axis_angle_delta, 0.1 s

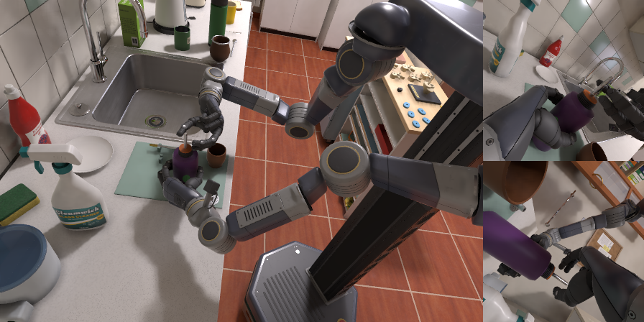R 473 -296 192, 91 42 1, -42 91 -2, 37, tips 15 21 124, 23 73 126, 7 73 125, -10 40 66, -21 39 59. L 485 -288 93, -49 -84 -24, -86 51 1, 60, tips 15 -9 124, 24 -84 125, 6 -84 125, -10 -43 56, -22 -42 51. Base. Camera 661 214 720, -39 -56 -73, -89 43 14

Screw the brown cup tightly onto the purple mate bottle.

right position: -1.6 -0.8 -0.1; rotation: -0.35 0.93 -0.14 3.6; gripper: 7.5; thumb: 0.0 -2.1 0.0; index: 0.0 2.1 0.0; middle: 0.0 2.1 0.0; ring: 0.0 0.0 0.0; little: 0.0 -0.1 0.0
left position: 0.0 0.0 0.0; gripper: 4.5; thumb: 0.1 -1.6 -0.2; index: 0.0 0.8 0.0; middle: 0.0 0.9 -0.1; ring: 0.0 0.0 0.0; little: 0.1 0.0 0.0
